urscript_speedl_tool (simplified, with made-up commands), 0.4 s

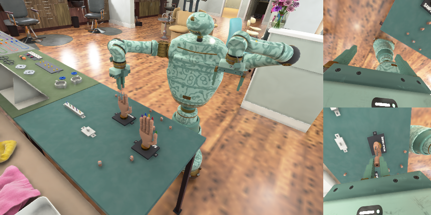R -194 517 909, 0 100 0, 60 0 80, 15. L 348 406 792, 1 100 0, -93 1 37, 110. Base. Camera 749, 4 58 81, 100 -7 0

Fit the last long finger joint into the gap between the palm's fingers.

right: speedl(in_tool([0.001, -0.001, 0.015, 0.00, 0.00, 0.00]), a=5)
right: rq_move(227)
left: speedl(in_tool([0.000, 0.000, 0.000, 0.00, 0.00, 0.00]), a=5)
left: rq_move(0)
set_base([0.000, 0.000, 0.000])
